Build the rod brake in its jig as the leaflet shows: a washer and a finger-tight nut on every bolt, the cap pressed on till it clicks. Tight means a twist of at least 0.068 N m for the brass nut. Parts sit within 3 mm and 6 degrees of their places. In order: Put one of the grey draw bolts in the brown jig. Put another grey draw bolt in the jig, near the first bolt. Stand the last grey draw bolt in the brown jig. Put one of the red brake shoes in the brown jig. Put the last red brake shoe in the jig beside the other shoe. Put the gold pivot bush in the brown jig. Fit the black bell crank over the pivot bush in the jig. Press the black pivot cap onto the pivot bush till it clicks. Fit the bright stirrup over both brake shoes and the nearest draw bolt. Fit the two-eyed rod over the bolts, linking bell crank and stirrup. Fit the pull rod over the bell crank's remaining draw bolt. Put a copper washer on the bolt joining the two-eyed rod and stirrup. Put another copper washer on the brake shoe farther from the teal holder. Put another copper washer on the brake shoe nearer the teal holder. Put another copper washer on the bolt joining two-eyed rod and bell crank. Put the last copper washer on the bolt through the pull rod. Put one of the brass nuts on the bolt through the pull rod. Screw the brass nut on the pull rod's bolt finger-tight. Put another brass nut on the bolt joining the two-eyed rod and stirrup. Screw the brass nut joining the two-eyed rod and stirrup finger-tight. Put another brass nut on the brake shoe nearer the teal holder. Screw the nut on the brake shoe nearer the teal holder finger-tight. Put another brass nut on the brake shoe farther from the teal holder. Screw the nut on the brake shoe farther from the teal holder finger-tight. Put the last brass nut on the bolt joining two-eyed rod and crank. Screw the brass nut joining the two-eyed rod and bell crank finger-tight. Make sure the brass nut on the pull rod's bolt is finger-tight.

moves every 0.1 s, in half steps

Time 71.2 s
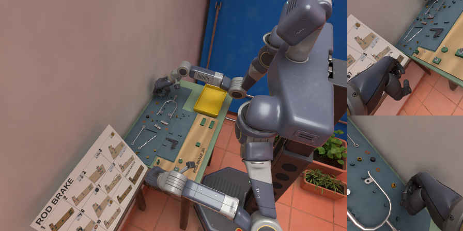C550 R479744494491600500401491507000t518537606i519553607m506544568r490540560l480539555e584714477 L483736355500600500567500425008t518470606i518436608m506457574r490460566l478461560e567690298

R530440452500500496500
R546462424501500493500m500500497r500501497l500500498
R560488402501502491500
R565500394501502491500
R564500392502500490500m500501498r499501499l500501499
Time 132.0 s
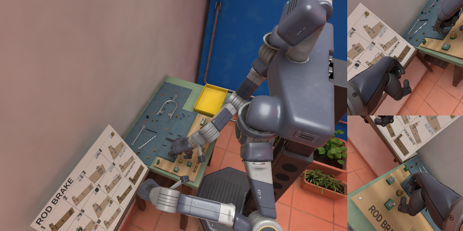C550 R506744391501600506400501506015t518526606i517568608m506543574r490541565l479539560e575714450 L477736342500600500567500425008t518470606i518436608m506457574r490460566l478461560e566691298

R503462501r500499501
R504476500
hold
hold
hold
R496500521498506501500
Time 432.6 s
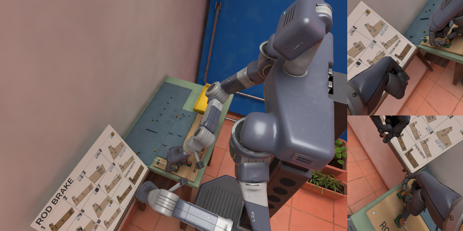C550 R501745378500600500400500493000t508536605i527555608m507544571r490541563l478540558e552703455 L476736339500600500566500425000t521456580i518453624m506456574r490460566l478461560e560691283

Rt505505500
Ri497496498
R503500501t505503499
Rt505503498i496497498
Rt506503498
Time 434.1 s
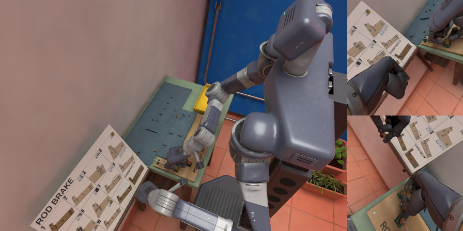C550 R501745378500600500400500492004t516533606i521560608m507544571r490541563l478540558e552703455 L476736339500600500566500425000t521456580i518453624m506456574r490460566l478461560e560691283

Rt491502500i507496500
Rt496503500i503495500
Rt501505499i498494499
Rt505507499i496493498
Rt506505499i496494498
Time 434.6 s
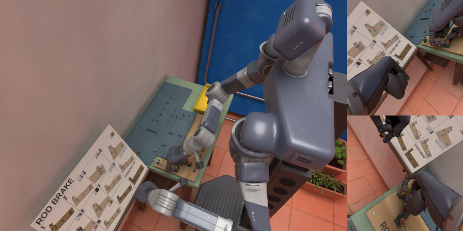C550 R501745378500600500400500493000t509538606i525553608m507544571r490541563l478540558e552703455 L476736339500600500566500425000t521456580i518453624m506456574r490460566l478461560e560691283

Ri497496498
hold
Rt504503498i497497498
Rt505503498
Rt506503498i497497498
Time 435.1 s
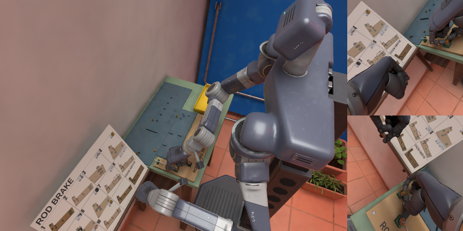C550 R500745378500600500400500493000t512537606i523554609m507544571r490541563l478540558e552703455 L476736339500600500566500425000t521456580i518453624m506456574r490460566l478461560e560691283

hold
Rt505505497i497496497
Rt505505497
Rt503500500i499501500
Rt502499500i500503500
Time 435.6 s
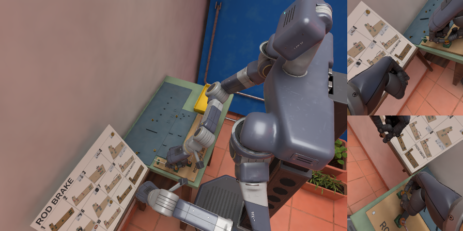C550 R501745378500600500400500493000t518535606i519556609m507544571r490541563l478540558e552703455 L476736339500600500566500425000t521456580i518453624m506456574r490460566l478461560e560691283

Rt501498499i499505499
Rt499498499i500504499
Rt495499499i504502500
Rt492501500i508499500
Rt491502500i509496500
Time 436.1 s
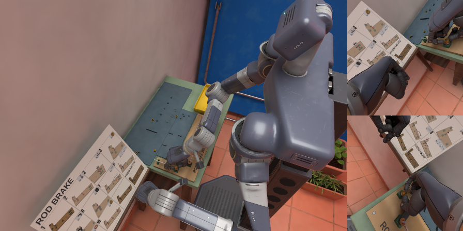C550 R501745378500600500400500492004t514533606i522560608m507544571r490541563l478540558e552703455 L476736339500600500566500425000t521456580i518453624m506456574r490460566l478461560e560691283

Rt494503500i505495500
Rt499504500i500494500
Rt503506499i496493498
Rt505507499i496493498
Rt505505499i497496498
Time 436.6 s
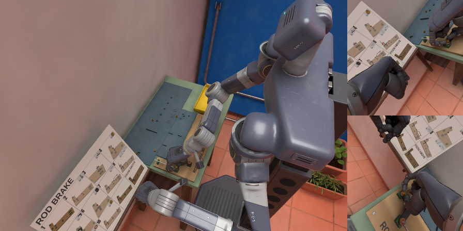C550 R500745378500600500400500493000t510538606i525553608m507544571r490541563l478540558e552703455 L476736339500600500566500425000t521456580i518453624m506456574r490460566l478461560e560691283

Ri497497498
Rt505503498
Rt505503498i497497498
Rt506503498i497497498
Ri497497498
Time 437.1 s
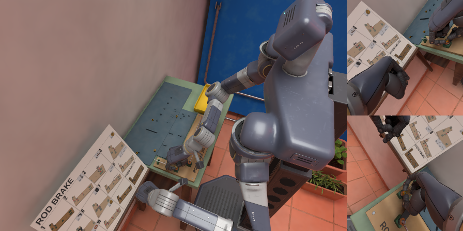C550 R500745378500600500400500493000t513537606i523554609m507544571r490541563l478540558e552703455 L476736339500600500566500425000t521456580i518453624m506456574r490460566l478461560e560691283

Rt505504497i497496497
Rt505505497
hold
Rt502499500i500502500
Rt501498499i499505500
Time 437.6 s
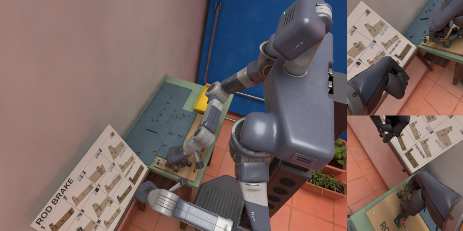C550 R501745378500600500400500493000t517535606i519555608m507544571r490541563l478540558e552703455 L476736339500600500566500425000t521456580i518453624m506456574r490460566l478461560e560691283

Ri500505500
Rt498499500i503503500
Rt493500500i506500500
Rt490501500i508497500
Rt492502500i506496500
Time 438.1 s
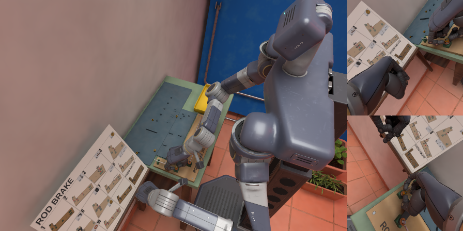C550 R501745378500600500400500492003t512533606i524559608m507544571r490541563l478540558e552703455 L476736339500600500566500425000t521456580i518453624m506456574r490460566l478461560e560691283

Rt497504500i503495499
Rt502506499i498494498
Rt505507499i496493498
Rt505505499
Ri497496499
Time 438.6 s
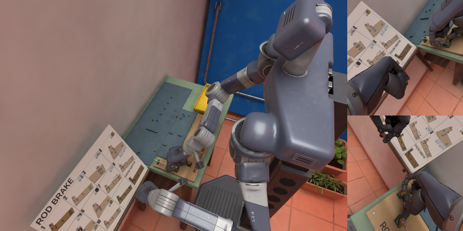C550 R500745378500600500400500493000t510538606i525553608m507544571r490541563l478540558e552703455 L476736339500600500566500425000t521456580i518453624m506456574r490460566l478461560e560691283

Rt505503498
Ri497497497
Rt505503498i497497497
Rt505502499i497498498
Ri497498499
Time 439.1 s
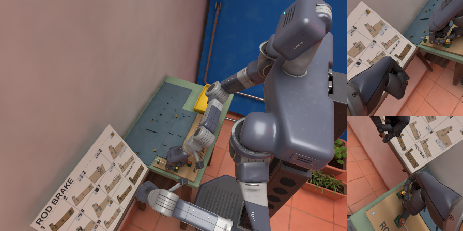C550 R500745378500600500400500493000t514539605i522553607m507544571r490541563l478540558e552703455 L476736339500600500566500425000t521456580i518453624m506456574r490460566l478461560e560691283

Rt505502499
hold
Rt502496501i499504502
Rt503495501i499507502
Rt503494500i499508501
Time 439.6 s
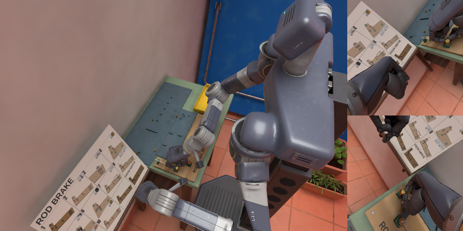C550 R500745379500600500400500493000t516536606i519554607m507544571r490541563l478540558e552703456 L476736339500600500566500425000t521456580i518453624m506456574r490460566l478461560e560691283

Rt500496500i501506501
Rt496499500i505503501
Rt491501500i508499500
Rt491502500i508497500
Rt495503500i504496500
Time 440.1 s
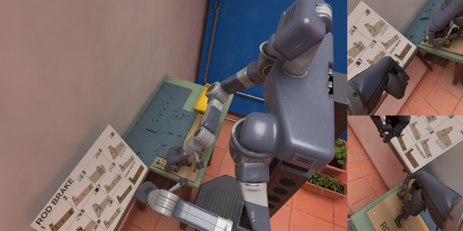C550 R501745378500600500400500492003t510534606i526559608m507544571r490541563l478540558e552703455 L476736339500600500566500425000t521456580i518453624m506456574r490460566l478461560e560691283

Rt500505500i499494499
Rt504507499i496493498
Rt505507499i496493498
Rt505504499i497496498
Ri497496498
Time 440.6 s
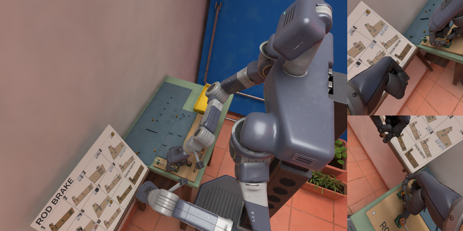C550 R500745378500600500400500493000t511538606i525553608m507544571r490541563l478540558e552703455 L476736339500600500566500425000t521456580i518453624m506456574r490460566l478461560e560691283

Rt505503498i497497498
Rt505503498i497497498
Rt504502498i497498498
Rt505502498i497498498
hold
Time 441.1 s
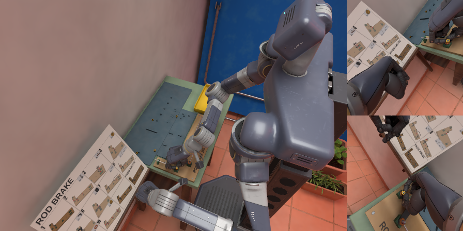C550 R500745378500600500400500493000t514538605i521553607m507544571r490541563l478540558e552703455 L476736339500600500566500425000t521456580i518453624m506456574r490460566l478461560e560691283

Rt505502498i499499499
Rt504502499
Rt503496501i499506502
Rt502495501i498508502
Rt501495501i499508502
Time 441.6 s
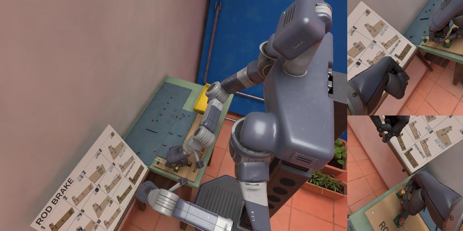C550 R500745379500600500400500493000t517536606i519556607m507544571r490541563l478540558e552703456 L476736339500600500566500425000t521456580i518453624m506456574r490460566l478461560e560691283

Rt498497500i503504501
Rt493500500i507500500
Rt491502500i509497500
Ri506496500
Rt498504499i501495499
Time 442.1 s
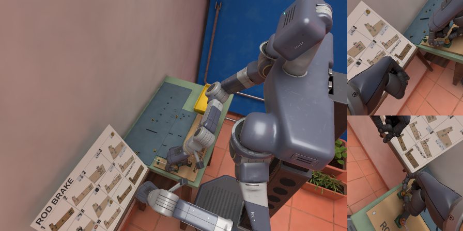C550 R501745378500600500400500492002t510534606i526558608m507544571r490541563l478540558e552703455 L476736339500600500566500425000t521456580i518453624m506456574r490460566l478461560e560691283

Rt503506499i497493498
Rt505507499i496493498
hold
Rt504503499i497496498
R503500501t505503499
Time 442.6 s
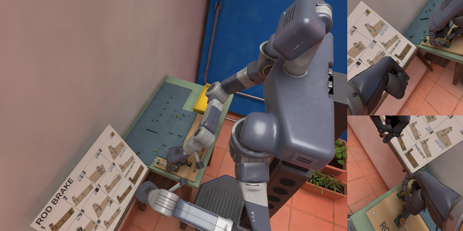C550 R500745378500600500400500493000t511538606i525553608m507544571r490541563l478540558e552703455 L476736339500600500566500425000t521456580i518453624m506456574r490460566l478461560e560691283

Rt505503498i496497498
Rt505503498
Rt505502498i497498498
Rt505502498i497498498
Ri498498499
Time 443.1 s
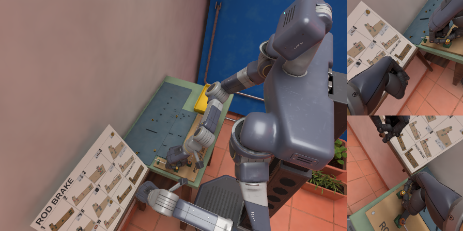C550 R500745379500600500400500493000t515538605i520553607m507544571r490541563l478540558e552703455 L476736339500600500566500425000t521456580i518453624m506456574r490460566l478461560e560691283

Rt504502499
Rt502496501i499504502
Rt503495501i499508502
Rt502495501
Rt499497500i501506501
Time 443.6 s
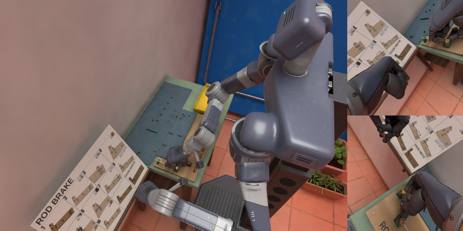C550 R501745378500600500400500492003t518533606i519558608m507544571r490541563l478540558e552703455 L476736339500600500566500425000t521456580i518453624m506456574r490460566l478461560e560691283

Rt494500500i505502501
Rt490501500i508498500
Rt491502500i508496500
Rt496503500i504495499
Rt502506499i499494498
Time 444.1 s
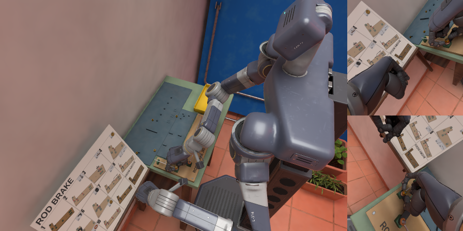C550 R501745378500600500400500492001t508534606i528557608m507544571r490541563l478540558e552703455 L476736339500600500566500425000t521456580i518453624m506456574r490460566l478461560e560691283

Rt505507499i496493498
Rt506506499i496494498
hold
Rt504503498i497497498
Rt504503498i496497498
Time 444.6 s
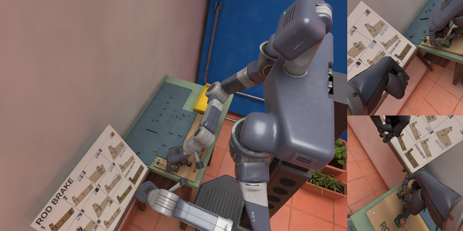C550 R501745378500600500400500493000t511538606i525553608m507544571r490541563l478540558e552703455 L476736339500600500566500425000t521456580i518453624m506456574r490460566l478461560e560691283

Rt505503498
Rt506503498i497497498
Ri498497498
Rt506505498i498496498
hold
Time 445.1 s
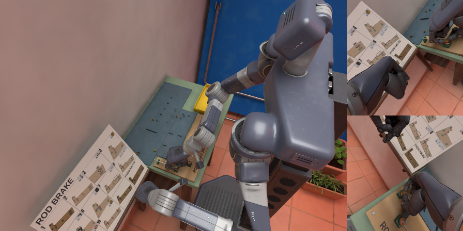C550 R500745378500600500400500493000t516535607i520555608m507544571r490541563l478540558e552703455 L476736339500600500566500425000t521456580i518453624m506456574r490460566l478461560e560691283

Rt503500500i499501500
Rt502499499i499503500
Rt501498499i499505500
Rt499498499i500504500
Rt495499499i504502499
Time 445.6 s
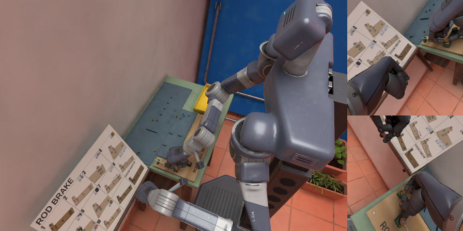C550 R501745378500600500400500492003t518533606i518559609m507544571r490541563l478540558e552703455 L476736339500600500566500425000t521456580i518453624m506456574r490460566l478461560e560691283

Rt492501500i508499500
Rt491502500i509496500
Rt494503500i505496500
Rt499505500i500494499
Rt503507499i496493498
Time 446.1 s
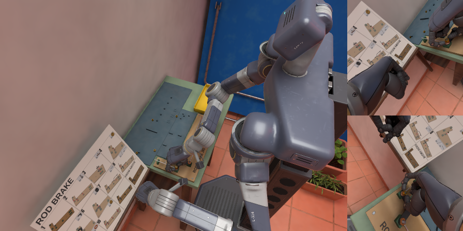C550 R501745378500600500400500493000t508536606i527556608m507544571r490541563l478540558e552703455 L476736339500600500566500425000t521456580i518453624m506456574r490460566l478461560e560691283

Rt505507499i495493498
Rt505504499
Ri497496498
Rt505503498i498497498
Rt504502498i498498498
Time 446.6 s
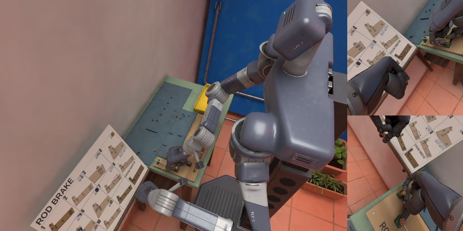C550 R500745378500600500400500493000t512539606i523553608m507544571r490541563l478540558e552703455 L476736339500600500566500425000t521456580i518453624m506456574r490460566l478461560e560691283

Rt505502498i498498498
Rt505502498i497498498
Rt506502499
hold
Rt504502499
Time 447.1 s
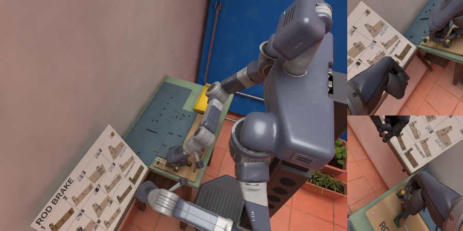C550 R500745379500600500400500493000t516538605i519552606m507544571r490541563l478540558e552703456 L476735339500600500566500425000t521456580i518453624m506456574r490460566l478461560e560691283

Rt502496501i499505502
Rt503495500i499508502
Rt502495500
Rt498497500i502506501
Rt493500500i506501500
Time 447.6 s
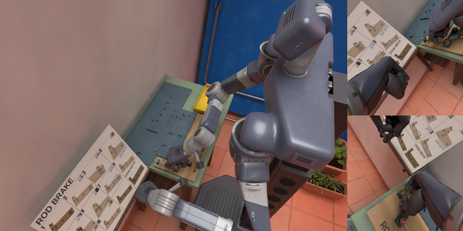C550 R501745378500600500400500492004t518533605i519560608m507544571r490541563l478540558e552703455 L476736339500600500566500425000t521456580i518453624m506456574r490460566l478461560e560691283

Rt490502501i508498500
Rt492503500i506496500
Rt497504500i502495500
Rt502505499i498494499
Rt505507499i496493498
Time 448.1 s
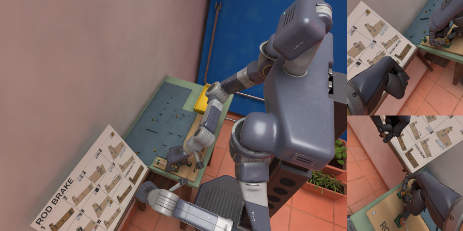C550 R501745378500600500400500493000t508537606i526555608m507544571r490541563l478540558e552703455 L476736339500600500566500425000t521456580i518453624m506456574r490460566l478461560e560691283

Rt506505499
hold
Rt505503498i498496498
Ri497497497
Rt504502498i497498498
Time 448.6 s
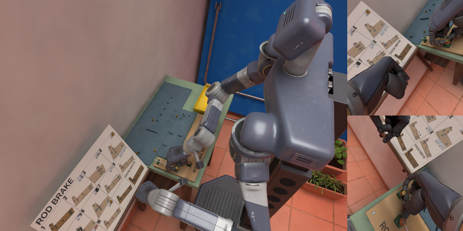C550 R500745378500600500400500493000t513539606i523553608m507544571r490541563l478540558e552703455 L476736339500600500566500425000t521456580i518453624m506456574r490460566l478461560e560691283

Rt505502498i497498498
Ri498498499
Rt505502498i498498499
Rt504502499
Rt503497501i499504502
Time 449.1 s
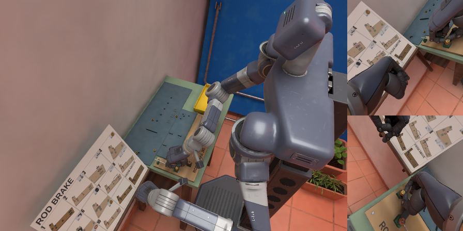C550 R500745379500600500400500493000t516538605i519552607m507544571r490541563l478540558e552703456 L476736339500600500566500425000t521456580i518453624m506456574r490460566l478461560e560691283

Rt502496501i499507502
Rt502495500i499508501
Rt500497500i501506501
Rt496499500i505502500
Rt492501500i508498500
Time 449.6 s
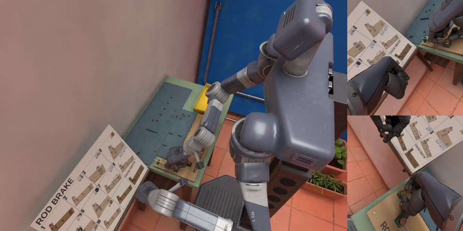C550 R501745378500600500400500492004t516533606i520560608m507544571r490541563l478540558e552703455 L476736339500600500566500425000t521456580i518453624m506456574r490460566l478461560e560691283

Rt491502500i508496500
Rt495503500i504496500
Rt500505499i499495499
Rt504507499i496493498
Rt505507499i496493498
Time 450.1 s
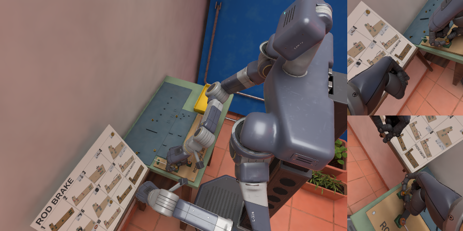C550 R501745378500600500400500493000t510538605i526554608m507544571r490541563l478540558e552703455 L476736339500600500566500425000t521456580i518453624m506456574r490460566l478461560e560691283

Rt505504500i497495499
Rt504503499
R503500501t505503498i497497497
Rt505503498i496497497
Rt506503498i496497497
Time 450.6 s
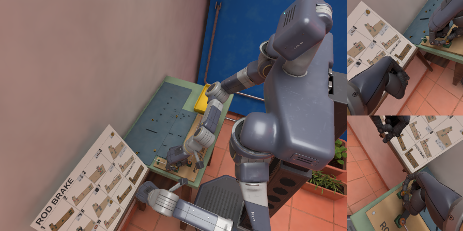C550 R500745378500600500400500493000t512537606i523554608m507544571r490541563l478540558e552703455 L476736339500600500566500425000t521456580i518453624m506456574r490460566l478461560e560691283

Ri496497498
Rt506504498
Rt505505497
hold
Rt501499499i499502500
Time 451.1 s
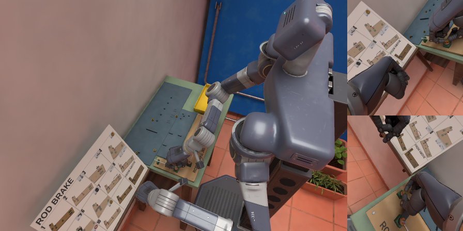C550 R501745378500600500400500493000t517535606i519556608m507544571r490541563l478540558e552703455 L476736339500600500566500425000t521456580i518453624m506456574r490460566l478461560e560691283

Rt501497499i499505500
Rt500497500i500505500
Rt496499500i503503500
Rt492501500i507499500
Rt490502500i509496500
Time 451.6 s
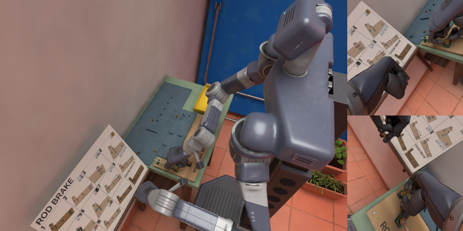C550 R501745378500600500400500492005t516533606i520561608m507544571r490541563l478540558e552703455 L476736339500600500566500425000t521456580i518453624m506456574r490460566l478461560e560691283

Rt493503500
Rt498504500i501495499
Rt503506499i497494498
Rt505507499i495493498
Rt505504499
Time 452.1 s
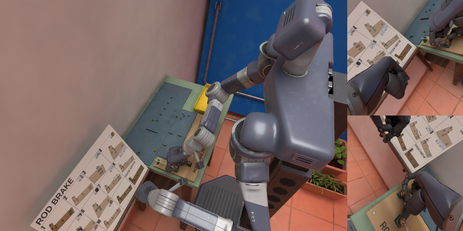C550 R501745378500600500400500493000t510538606i525554608m507544571r490541563l478540558e552703455 L476736339500600500566500425000t521456580i518453624m506456574r490460566l478461560e560691283

hold
Rt505503498i498496498
Rt505503498i497497497
Rt505502498i497498498
Rt505502498
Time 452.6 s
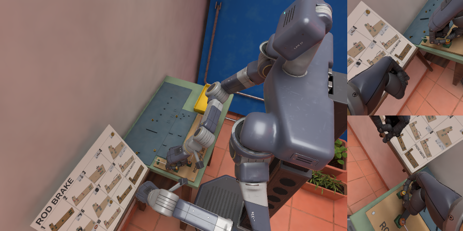C550 R500745378500600500400500493000t513538606i522553607m507544571r490541563l478540558e552703455 L476736339500600500566500425000t521456580i518453624m506456574r490460566l478461560e560691283

Rt505502499i498498499
Rt505502499
hold
Rt502497501i499504502
Rt503496500i499508501
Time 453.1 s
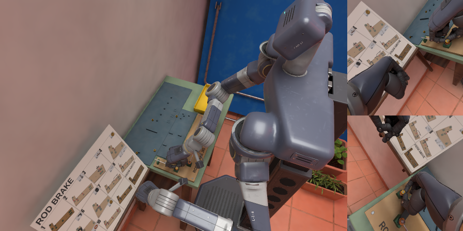C550 R500745379500600500400500493000t516538605i519553607m507544571r490541563l478540558e552703456 L476736339500600500566500425000t521456580i518453624m506456574r490460566l478461560e560691283

Rt502495500
Rt499497500i501506501
Rt494499500i505501500
Rt490501500i508498500
Rt492502500i508496500
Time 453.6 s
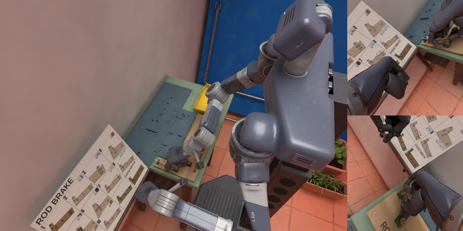C550 R501745378500600500400500492004t514533606i522560608m507544571r490541563l478540558e552703455 L476736339500600500566500425000t521456580i518453624m506456574r490460566l478461560e560691283

Rt496503500i504495500
Rt502505500i499494499
Rt504507499i495493498
Rt505506499
hold
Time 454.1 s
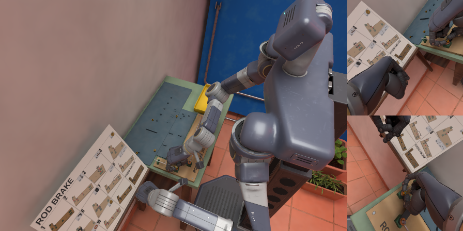C550 R500745378500600500400500493000t510538606i525554608m507544571r490541563l478540558e552703455 L476736339500600500566500425000t521456580i518453624m506456574r490460566l478461560e560691283

Rt505503498
Ri497496498
Rt505503498i497497498
Rt505502498i497498498
Rt505502499
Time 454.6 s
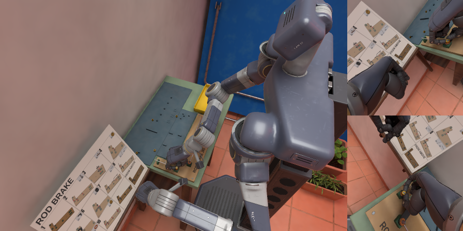C550 R500745378500600500400500493000t513538605i522553608m507544571r490541563l478540558e552703455 L476736339500600500566500425000t521456580i518453624m506456574r490460566l478461560e560691283

Rt505503499i498498499
hold
Rt502498500i498503501
Rt503496500i499506501
Rt503495500i499508501
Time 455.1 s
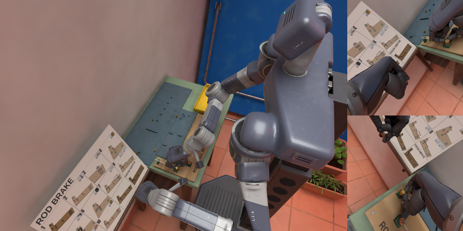C550 R500745379500600500400500493000t516536605i519555607m507544571r490541563l478540558e552703456 L476736339500600500566500425000t521456580i518453624m506456574r490460566l478461560e560691283

Rt501496500i500506501
Rt496499500i504503501
Rt491501500i507498500
Rt490502500i508496500
Rt494503500i505496500
